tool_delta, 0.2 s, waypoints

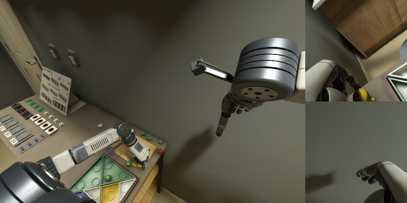R 211 283 275, 0 100 0, 59 0 81, 96, tips 15 -12 123, 21 106 124, 4 106 125, -13 107 122, -28 104 102. L -62 693 349, 0 100 1, -86 0 52, 12, tips 14 -28 124, 19 -66 125, 6 -43 70, -10 -40 62, -21 -40 56. Base. Camera 751, 0 62 78, 100 0 0

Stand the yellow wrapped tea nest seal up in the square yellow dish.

R501500499 L582520480500500500488t503492498i497508498m500500496r500500497l500499497 B500500500
